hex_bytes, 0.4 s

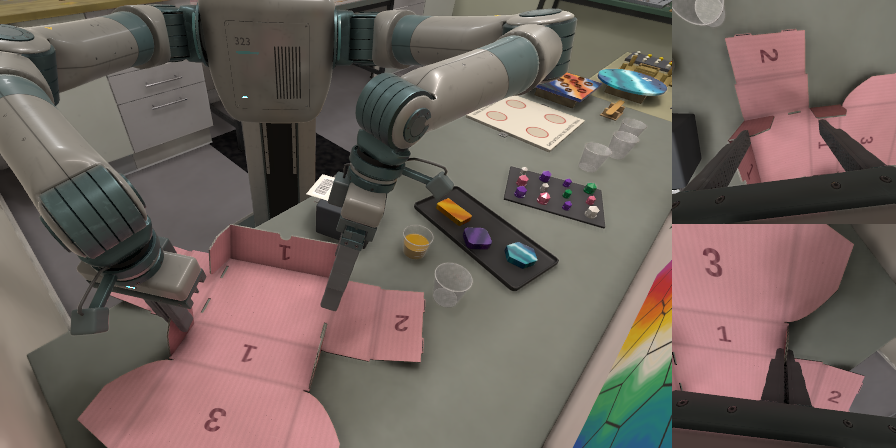R -208 503 319, 4 98 17, -98 0 21, 2. L 25 451 374, -20 97 -14, -18 -18 -97, 110. Base. Camera 550, 3 68 73, 100 -5 0

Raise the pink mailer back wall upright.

7388027CF7FABAA7F8FFC800800800800800800241800800800
